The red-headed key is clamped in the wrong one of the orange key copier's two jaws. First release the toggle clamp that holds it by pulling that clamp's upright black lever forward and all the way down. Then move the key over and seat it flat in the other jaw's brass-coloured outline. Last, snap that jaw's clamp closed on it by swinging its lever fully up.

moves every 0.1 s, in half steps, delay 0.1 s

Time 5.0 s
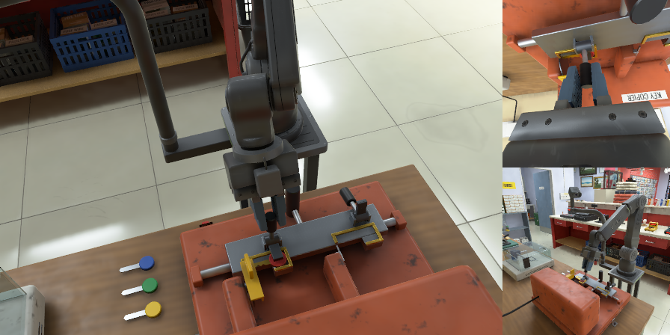C550 R496637344511591460596500527018

R486524554512500503500
R488536550512500503500
R489546544513500505500
R490554535515500504500
R495558525512500503500
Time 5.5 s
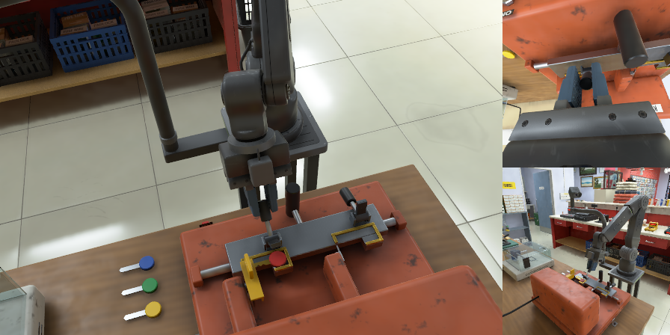C550 R493644355509594467596500527018

R498558514512500503500
R498552504510500503500
R500544500510500503510
R502530498508500501509
R502516500
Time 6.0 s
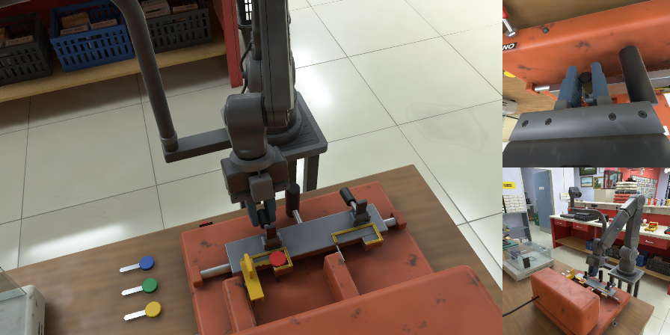C550 R492654356508596471596500527018

hold
hold
hold
hold
hold
R499478494498500500504
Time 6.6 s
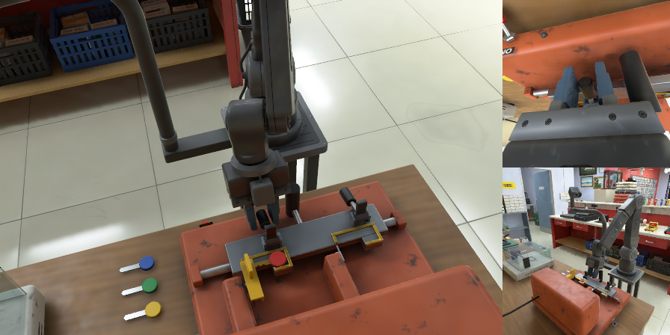C550 R493655357508596473596500527027

R502458486496500500500
R508450469492500499500
R513452454487500495500
R517462442481500494500
R518474431479500494500
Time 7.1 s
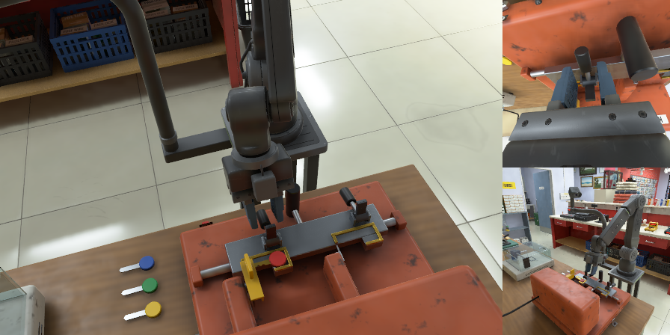C550 R495645349510594466596500527031

R520492429479500494500
R518506433481500494500
R514518450487500495500
R508522469492500499500
R505516487
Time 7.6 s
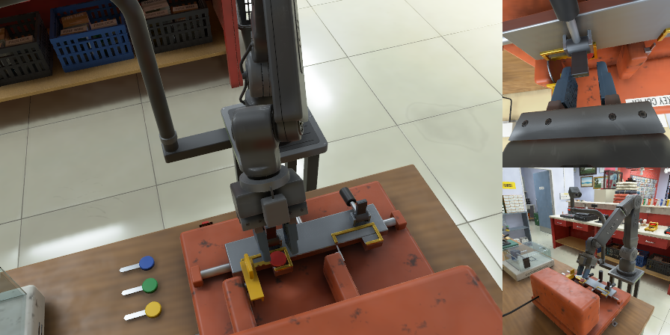C550 R499645334513587453596500527031

R502506496
hold
R498500500
hold
hold
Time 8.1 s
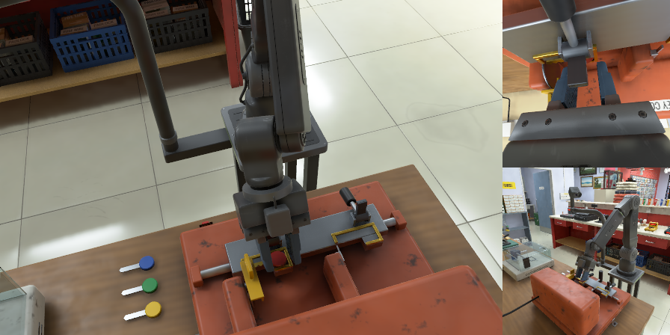C550 R499647332513587452596500527031

R502506500
R502512500
R500512500
R500506500
hold
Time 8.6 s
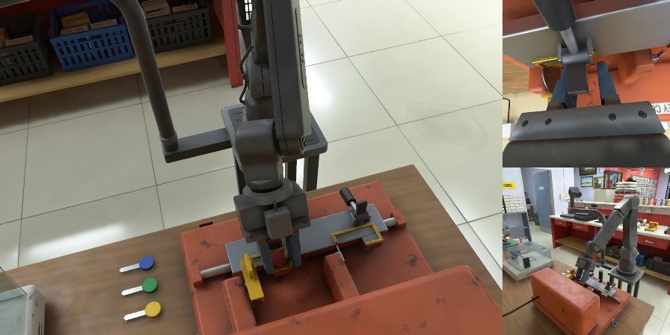C550 R499649332513587452596500527031

R500502500
R500502500500500500469
hold
hold
hold
hold
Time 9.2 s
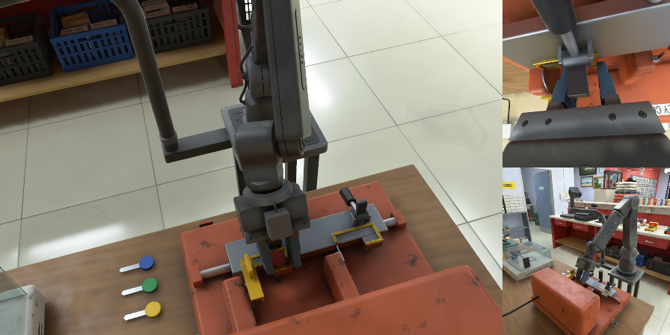C550 R499649332513587452596500527027

hold
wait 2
R500490500
R500482500
R506474501
R517472504
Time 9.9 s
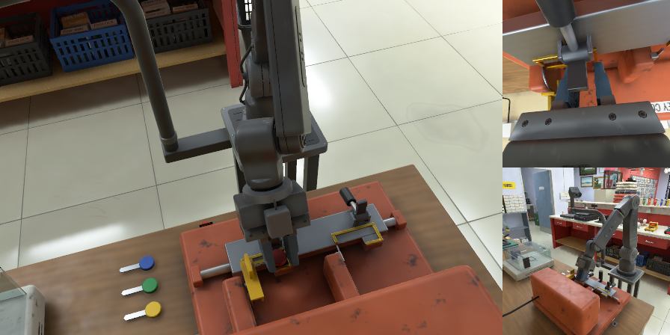C550 R500647332513587452596500527024

R538478512
R558486517
R575492519
R583496522
R585500524
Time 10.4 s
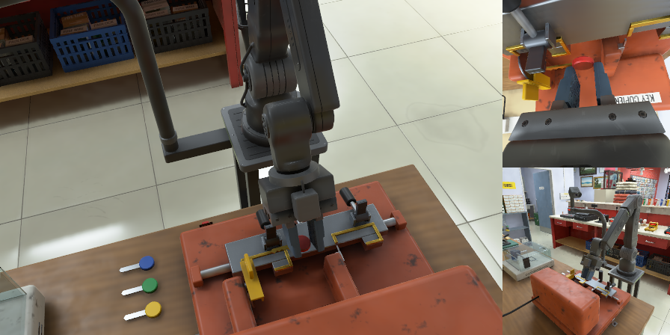C550 R511642335513587452596501527024

R585502522
R575508521
R563514519
R546518513
R531520506
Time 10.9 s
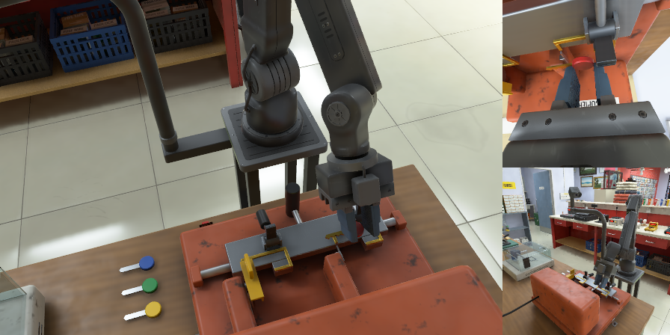C550 R531643341513587452596501527024

R517520504
R506516503
R502510500
hold
R498500500
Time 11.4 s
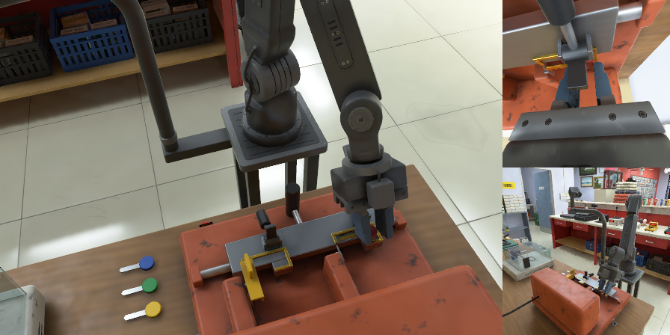C550 R536648342513587452596500527024

hold
hold
R500502500
R500504500
R500508500
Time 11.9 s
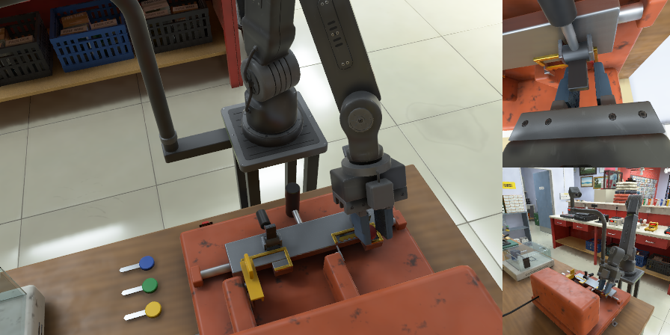C550 R535648342513587452596500527024

R500508500
R500506500
hold
hold
R500500500
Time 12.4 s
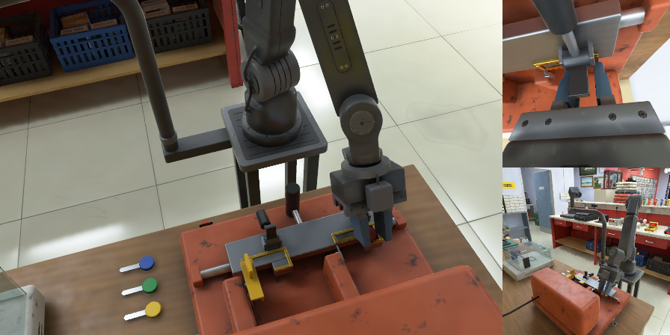C550 R535649342513587452596500527024

hold
hold
hold
R500500500500500500510
R500500500500500500507
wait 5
R500490500
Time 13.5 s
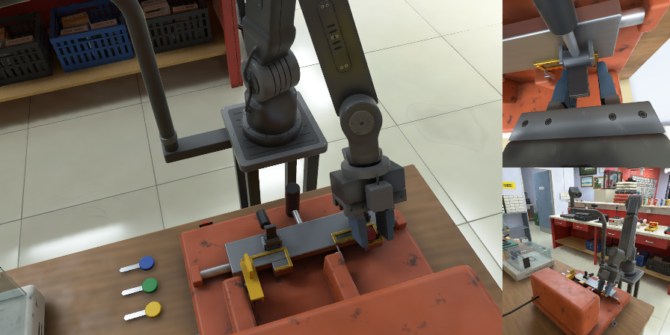C550 R535649342513587452596500527031

R498478502
R495470513504500502500
R491472527510500503500
R488480548521500504500
R484494566527500507500
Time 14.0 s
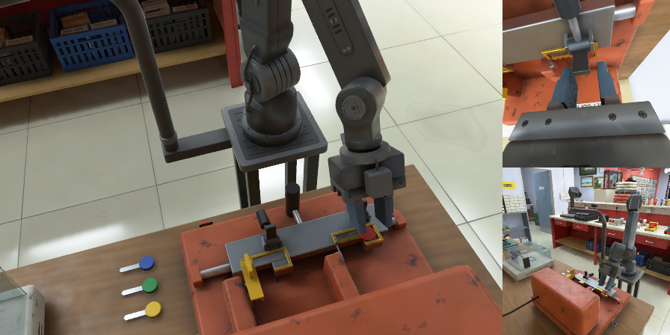C550 R533643348512590458596500527031

R483508575531500508500
R481522573535500510500
R483534562531500508500
R486542548525500507500
R490542531517500504500
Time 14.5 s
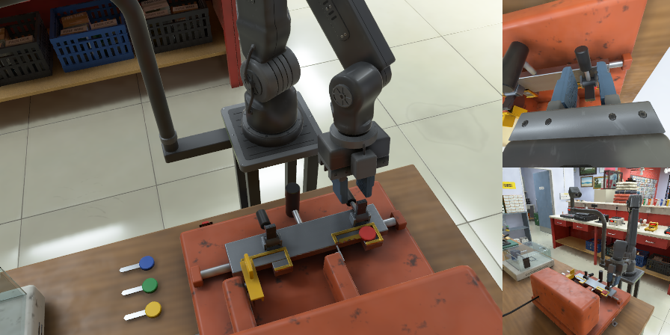C550 R529649365505598483596500527031

R494536519
R497522508
hold
hold
hold
R500500500500500502469
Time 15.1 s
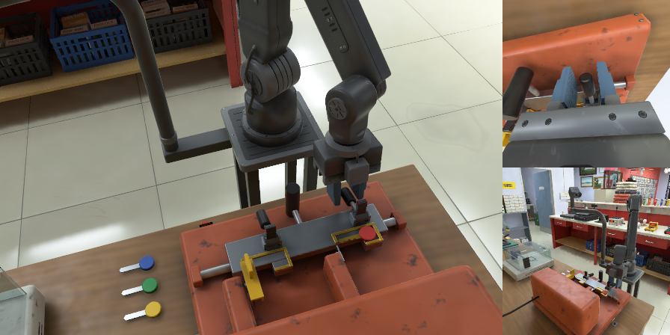C550 R528654367504599487596499527031

hold
hold
hold
hold
hold
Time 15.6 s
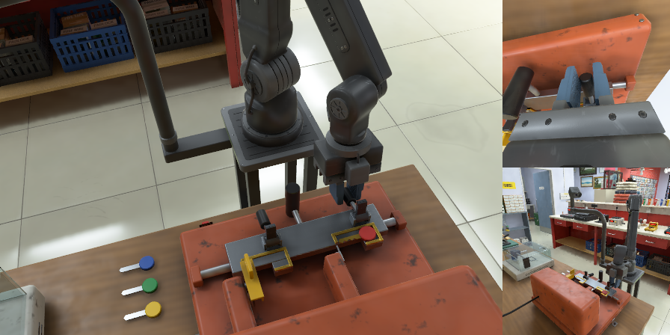C550 R528654367503599487596500527018

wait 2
R502496500
R500484500498500498500
R502470500496500498500
R503454494492500497500
R504442485490500497500
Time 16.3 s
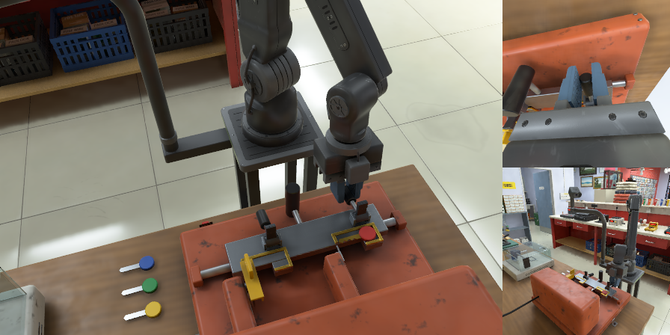C550 R528651367503599487596501527018

R509440473489500495500
R512446462489500495500
R513454454489500495500
R514466450490502497500
R514476450490500497500
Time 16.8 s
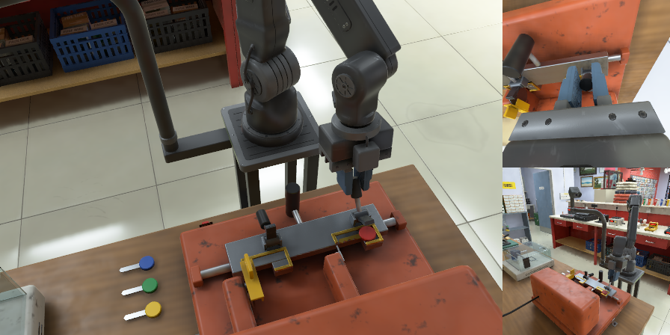C550 R530640360505598482596500527018

R513486454490500497500
R512492462
R507496473
R504498485496500498500
hold
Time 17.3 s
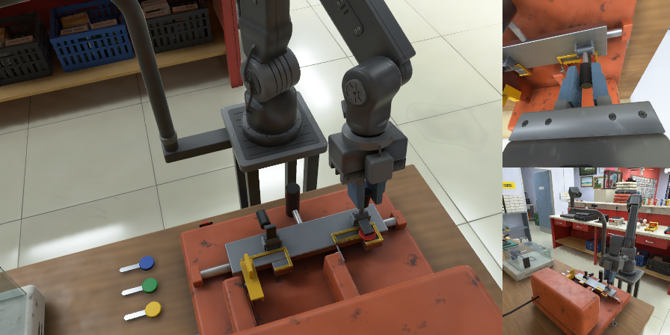C550 R532637353506598479596500527018

hold
R500500500500500500500
hold
hold
hold
R500500500500500500500
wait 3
R500500500500500500513
hold
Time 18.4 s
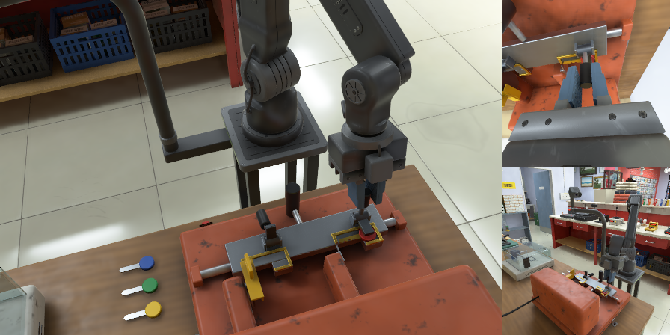C550 R532637353506597478596500527017

hold
hold
hold
hold
R500498500500500500529
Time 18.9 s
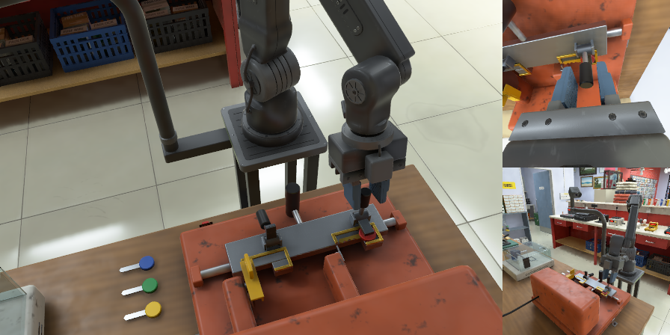C550 R532637353506597478596500527030

R502480498492500497500
R501458494485500496500
R502436498479500494500
R500422502475500493500
R499420506475500493500
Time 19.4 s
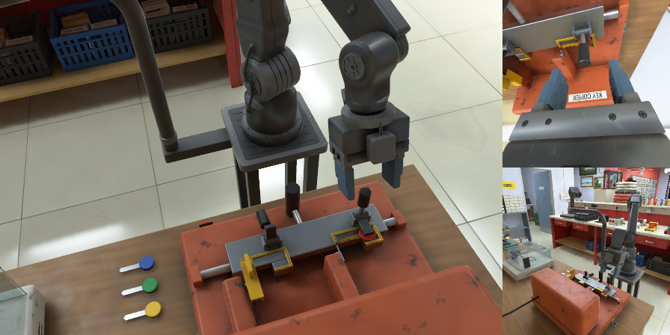C550 R533625352510593464596500527059

R498432504477500495500
R498458502
R498484502496500498500
R500498500
hold
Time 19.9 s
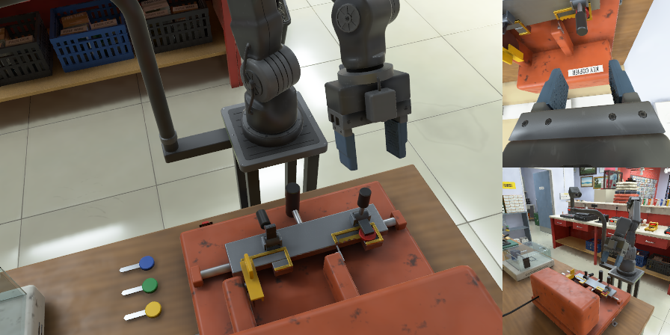C550 R532615353513588455596500527059

hold
hold
hold
hold
hold
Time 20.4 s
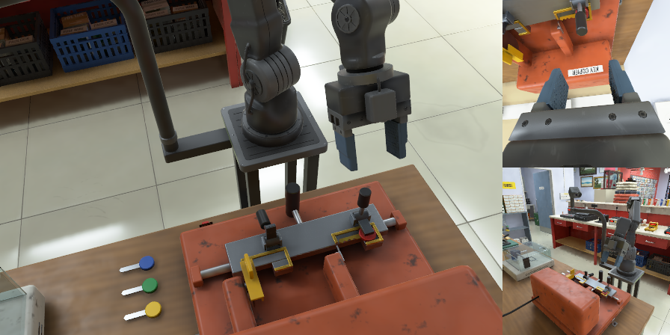C550 R532615353513588455596500527059

hold
hold
hold
hold
hold
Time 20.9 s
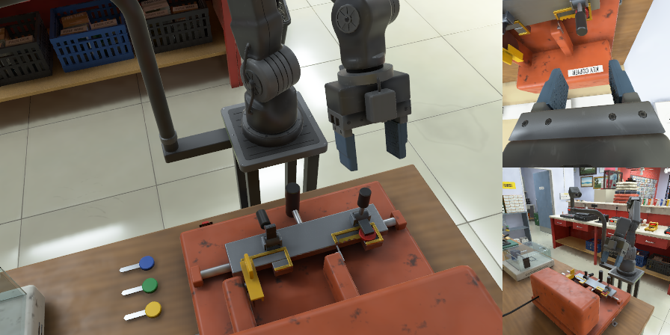C550 R532615353513588455596500527059

done
